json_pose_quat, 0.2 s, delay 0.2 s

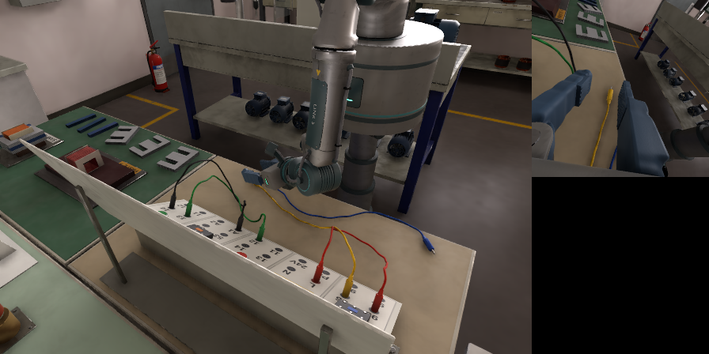R 473 10 889, -10 -90 -43, -99 7 9, 45. Camera 917 609 1418, -48 -64 -60, -78 62 -4
{"arm": {"position": [0.473, 0.010, 0.889], "rotation": [0.417, 0.595, -0.599, 0.337], "gripper": 0.045}}

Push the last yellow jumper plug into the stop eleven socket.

{"arm": {"position": [0.473, 0.003, 0.861], "rotation": [0.440, 0.619, -0.535, 0.370]}}
